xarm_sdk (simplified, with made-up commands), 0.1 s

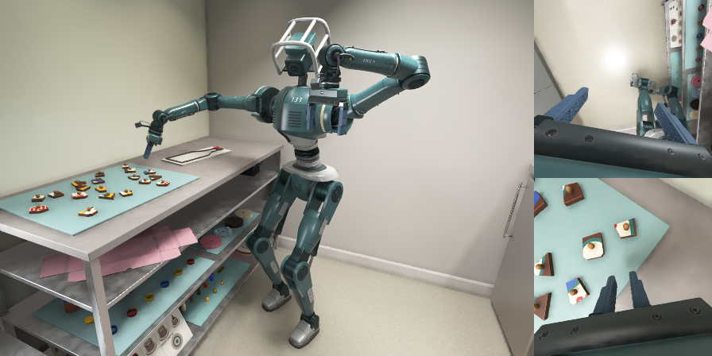R 551 -553 928, 39 -12 -91, -30 -95 0, 22. L 316 374 1181, 0 0 -100, 0 -100 0, 110. Base. Camera 1069 969 1335, -62 -71 -32, -76 65 3
right.set_servo_cartesian([550.9, -553.1, 928.3, -179.9, -23.8, -17.3])
right.set_gripper_position(171)
left.set_servo_cartesian([316.3, 374.1, 1180.7, -179.9, -0.2, 0.1])
left.set_gripper_position(850)
base.move(0.0, 0.0, 0.0)

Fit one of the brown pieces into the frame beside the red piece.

right.set_servo_cartesian([552.2, -552.1, 927.7, -180.0, -23.7, -17.2])
left.set_servo_cartesian([318.1, 375.1, 1179.6, -180.0, -0.1, 0.1])
base.move(21.0, 11.0, 0.0)
